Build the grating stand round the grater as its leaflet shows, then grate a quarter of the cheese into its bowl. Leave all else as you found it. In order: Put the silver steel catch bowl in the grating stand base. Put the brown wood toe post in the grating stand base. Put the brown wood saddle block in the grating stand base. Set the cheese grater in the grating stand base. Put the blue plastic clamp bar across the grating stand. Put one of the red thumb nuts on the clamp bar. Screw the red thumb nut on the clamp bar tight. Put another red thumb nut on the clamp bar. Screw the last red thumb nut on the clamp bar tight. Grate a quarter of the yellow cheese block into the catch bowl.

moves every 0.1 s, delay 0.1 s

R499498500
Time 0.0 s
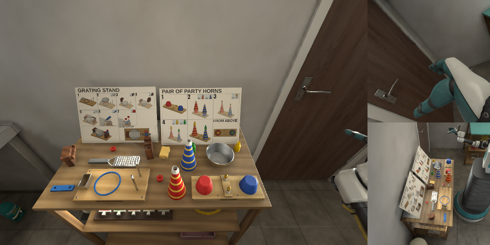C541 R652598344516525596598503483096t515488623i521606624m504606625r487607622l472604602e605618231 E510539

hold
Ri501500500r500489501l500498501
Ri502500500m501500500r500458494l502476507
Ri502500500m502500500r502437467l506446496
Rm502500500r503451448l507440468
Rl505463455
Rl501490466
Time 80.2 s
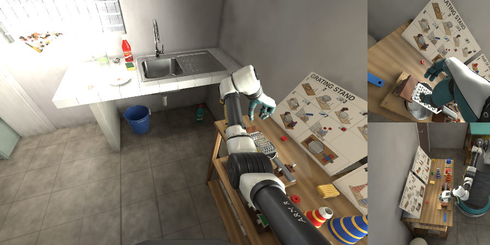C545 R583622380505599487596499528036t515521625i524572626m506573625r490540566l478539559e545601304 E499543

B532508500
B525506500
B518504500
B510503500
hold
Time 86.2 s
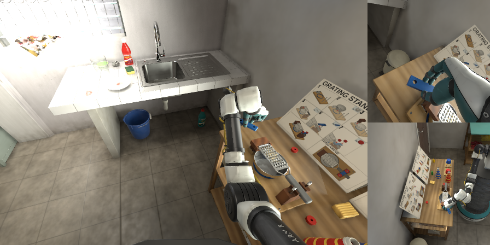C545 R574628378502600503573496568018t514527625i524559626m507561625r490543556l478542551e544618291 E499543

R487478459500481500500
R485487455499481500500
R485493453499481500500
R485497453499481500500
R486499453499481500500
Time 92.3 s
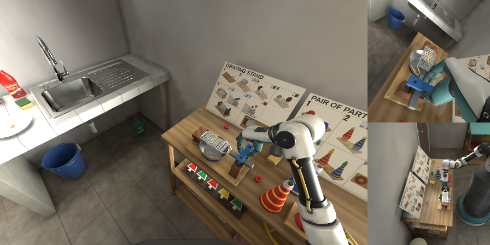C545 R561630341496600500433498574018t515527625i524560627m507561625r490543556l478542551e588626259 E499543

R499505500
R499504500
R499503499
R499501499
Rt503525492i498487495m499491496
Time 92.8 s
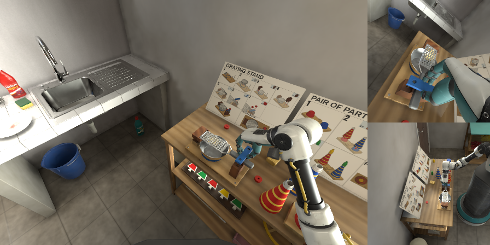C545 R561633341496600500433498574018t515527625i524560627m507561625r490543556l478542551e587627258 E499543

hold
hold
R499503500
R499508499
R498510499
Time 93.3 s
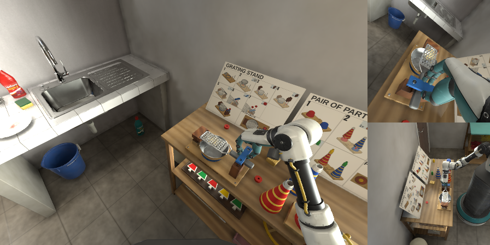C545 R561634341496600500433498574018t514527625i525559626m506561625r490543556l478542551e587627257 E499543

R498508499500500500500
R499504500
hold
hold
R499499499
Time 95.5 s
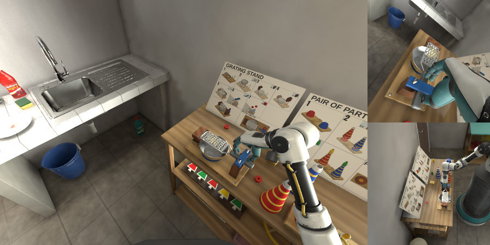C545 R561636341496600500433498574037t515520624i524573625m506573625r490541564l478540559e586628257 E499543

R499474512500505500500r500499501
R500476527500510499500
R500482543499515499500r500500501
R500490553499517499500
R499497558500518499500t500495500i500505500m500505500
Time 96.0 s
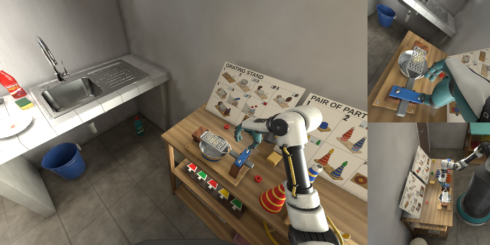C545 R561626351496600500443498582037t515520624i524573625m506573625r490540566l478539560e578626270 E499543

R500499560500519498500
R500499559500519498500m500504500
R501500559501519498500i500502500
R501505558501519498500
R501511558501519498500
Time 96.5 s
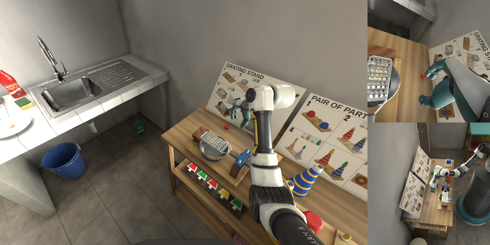C545 R562625380497600499471500596047t515516624i524578626m506578625r490540566l478539560e559617291 E499543

R500520552501518497500
R500529543501517497500
R500535532501515498500
R500535519501511499500
R500530509502506499500
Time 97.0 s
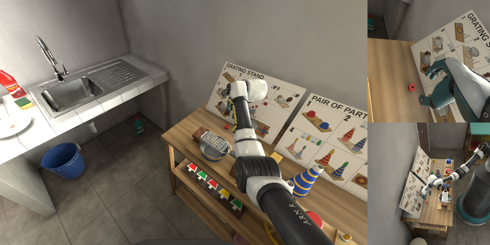C545 R563637404499600499500501600048t515516624i524578626m506578625r490540566l478539560e550603304 E499543

R499518502
R499506500501501499500
hold
hold
R500511499
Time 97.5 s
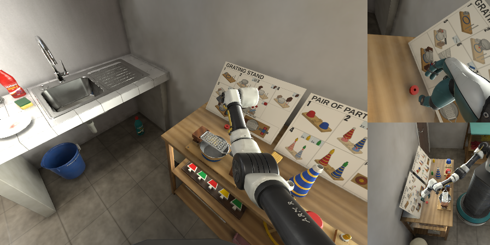C545 R563645407500600500506500600048t515516624i524578626m506578626r490540566l478539560e548601305 E499543

R500524499
R500531498
R500527499501500500500
R500523499
R500518499t500506500i500495500m500495500
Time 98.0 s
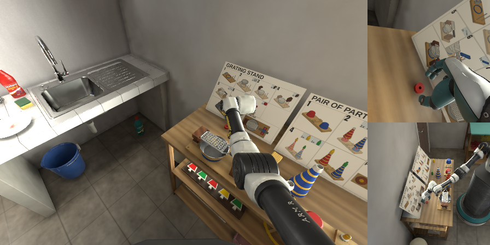C545 R563656407500600500506500600048t515516624i524578626m506578625r490540566l478539560e549601305 E499543

R499513499
R499511498i500495500m500495500
Rt500504500i500494500m500495500
R499501498t500504500i500494500m500495500
Rt500504500i500494500m500495500
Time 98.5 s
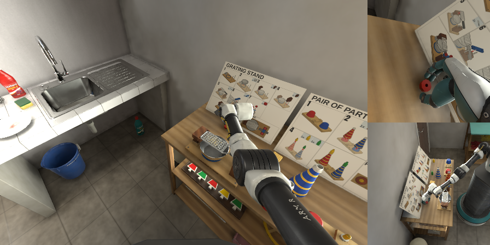C545 R563664407500600500506500600035t515522625i524572626m506572626r490540566l478539560e549599306 E499543

R499498498t500505500i500494500m500495500
Rt500505500i500494500m500495500
Rt500505500i500494500m500494500
Rt500500499i500499500m500494500
Rt500503499i499497499m500499499
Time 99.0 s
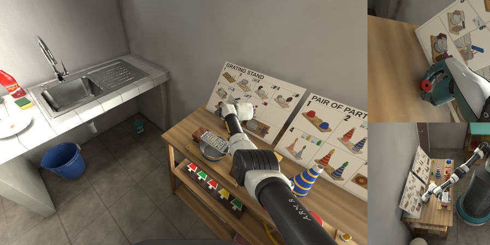C545 R563664407500600500506500600023t515526625i524565626m506564626r490540566l478539560e549599306 E499543

Rt501511497i499494498m500497498r500500499l501500499
Rt502519495i499491497m500495497r500500497l501500497
Rt502521495i498490497m500493497
Ri498489497m500492497r500500497l501500497
Rr500500497l501501497
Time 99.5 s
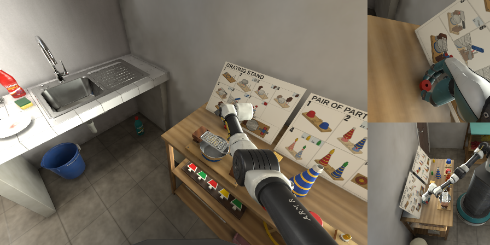C545 R563664407500600500506500600020t514528624i524564626m506562625r490540564l479539557e549599306 E499543

R499494499t503519494i498488496r500500497
R499488499r500500497l500500498
R500481498500502500500r500500497l500500498
R501477495500505500500
R502475493500509500500
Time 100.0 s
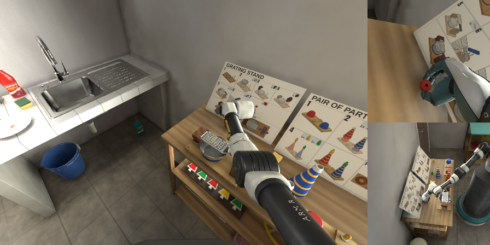C545 R563660407500600500507500600020t514528624i524564626m507562625r490540559l479540553e549601305 E499543

R504475491500515500500r499501498l500501499
R505476489500518500500t503521493i498487496m499491496
R506478488500520500500l500501499
R507478488500520500500r500501499l500501499
R507480488500520499500
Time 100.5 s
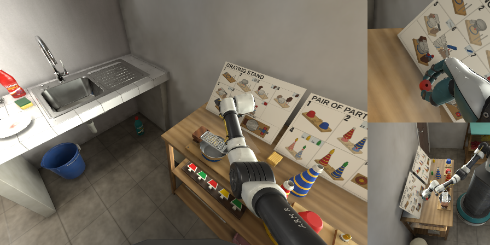C545 R566649403500600501531499595020t514528624i524564626m506562625r490541557l479541552e547607301 E499543

R507480488500519499500
R507481487499519500500r500502499
R508481486499520500500
R508481486500520500500
R508481486500520499500
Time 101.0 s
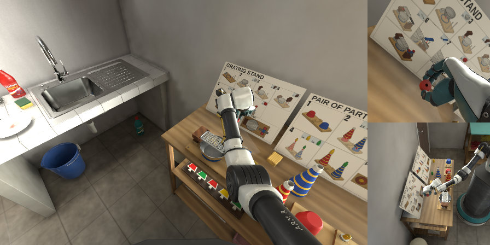C545 R570640397500600500561500579020t514528624i524564626m506562625r490543556l478542551e544609300 E499543

R508481486499519500500
R508481486499519500500
R508481486500519500500
R508481486500519499500
R508481486500519499500
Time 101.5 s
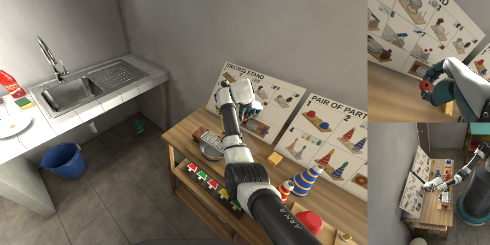C545 R575632391500600500584500554020t514528624i524564626m506562625r490543556l478542551e543607301 E499543

R508481485499520500500
R508482485499520500500
R509481486499520500500
R508482486500519500500
R506484489500515500500
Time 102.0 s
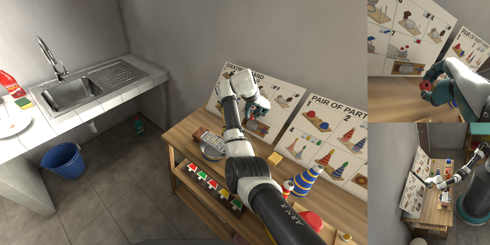C545 R579623384500600500597500523020t514528624i524564626m506562625r490543556l478542551e544603303 E499543

R503491493
hold
hold
hold
B499500500
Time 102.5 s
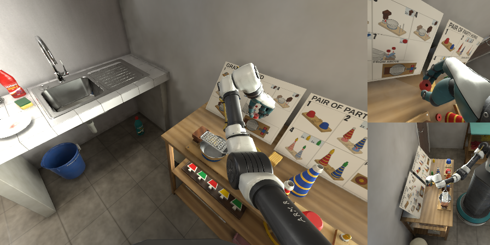C545 R581620381500600500600500510020t514528624i524564626m506562625r490543556l478542551e545601305 E499543

B492503500
R499498498500501500500 B478507501
B463511503
R496493493 B452514504
Rt504521494 B445517504
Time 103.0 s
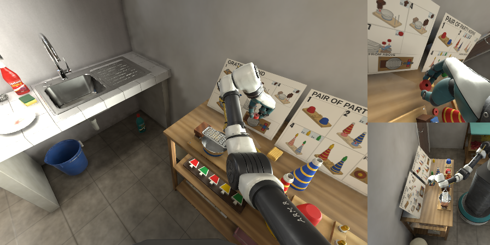C545 R581620379500600499600500509020t514528624i524564626m506562625r490543556l478542551e545601304 E499543

B444517504
B450516504
B462512503
B475508502
hold
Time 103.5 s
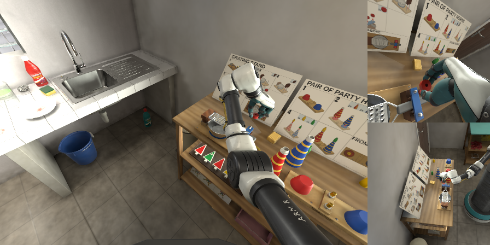C544 R582619382500600500600500509020t515528624i524564626m506562625r490543556l478542551e546600309 E499543

hold
R500501503
hold
hold
hold
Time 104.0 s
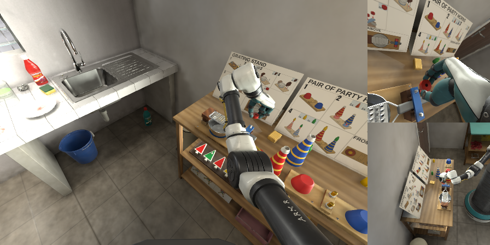C545 R581620381500600499600500509020t515528624i524564626m506562625r490543556l478542551e544600304 E499543

hold
Rm500493497
hold
hold
hold
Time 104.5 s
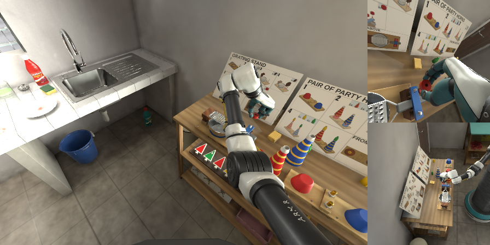C545 R581620381500600499600500509020t515528624i524564626m507562625r490543556l478542551e545600305 E499543

R498507497
R498516497
R498521497
R499517499
R499511499
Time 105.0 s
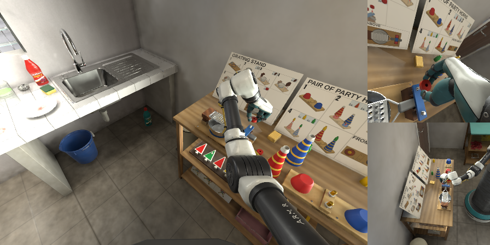C545 R581626381500600499600500509020t515528624i524564626m507562625r490543556l478542551e544603303 E499543

hold
hold
hold
hold
R499500498501499499500
R499501497502499499500
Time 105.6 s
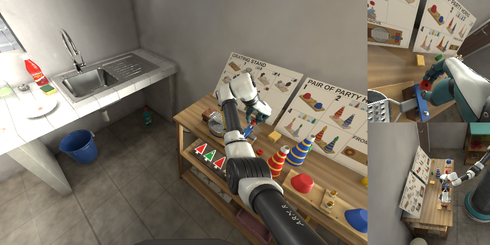C545 R581629381500600500600500509020t515528624i524564626m507562625r490543556l478542551e544604303 E499543

R499503497
R499502499
R499503499
R499504499
R499504499
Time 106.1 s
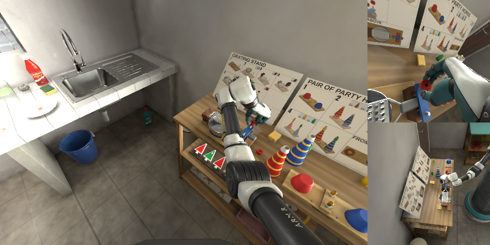C545 R581631380501600501600499510020t515528624i524564626m507562625r490543556l478542551e544606301 E499543

R499504499
R499503498
R499503498
Rt502521494
R499499499
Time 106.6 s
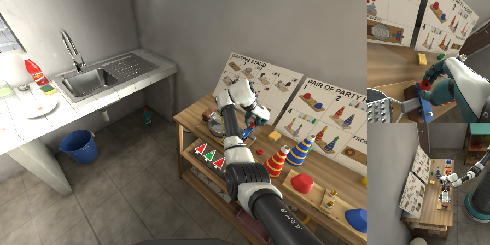C545 R581633380501600501600499510020t516528624i524564626m507562625r490543556l478542551e544607300 E499543

hold
hold
R499498499500516500500
R499499499500531501500t501516496i498490497m499495499
R499499499500537501500t501506499i499497499m500498499
R500498499500532500500t501499500i500501500m500501500
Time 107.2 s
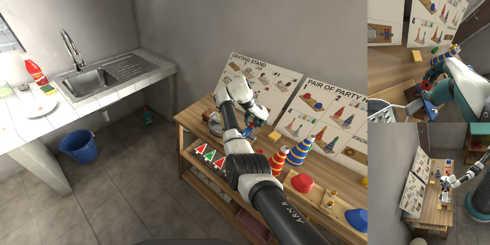C545 R581634381500600501599500483020t514527625i524564626m506562625r490543556l478542551e544602304 E499543

R500498498500511500500t502497500i500504500m500503500
R500498498500487500500t502496500i500506500m500505500
R499499498500470500500t502495500i500507500m500507500r500498504l500498504
R499498499500460499500i500504499l500499503
R499498499500452499500t499500499r500498507l501498506
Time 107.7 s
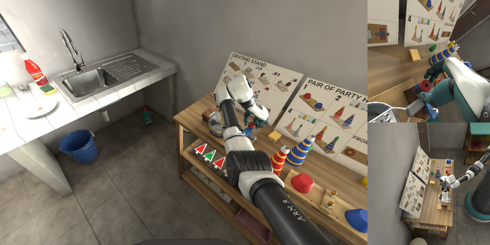C545 R581634380500600501600500490033t516522625i524571626m506569625r490542558l478540553e544600305 E499543

R499498498500447499500t499502500i499500500r500500504
R499497498500444499500r500500504l500500503
R499498499500443499500t500501500l500500502
R499498499500442499500r500500502l500500502
R500498499500443499500
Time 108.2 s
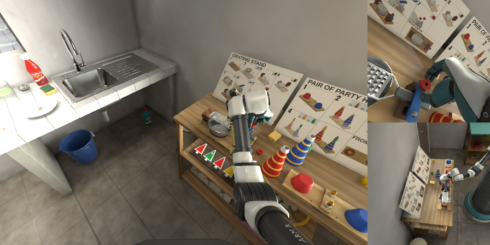C545 R581634380501600501567499574033t515523625i523571626m506571625r490541564l478539558e550618291 E499543

R499497499500443500500t500502500i500497500m500498500r500499501
R499498499500443500500t500505500i500495500m500495500r500499501
R499498499500443500500i500494500
R499498499499443500500t500505500i500499500m500500501
R499497499499444500500t500504500m500501500
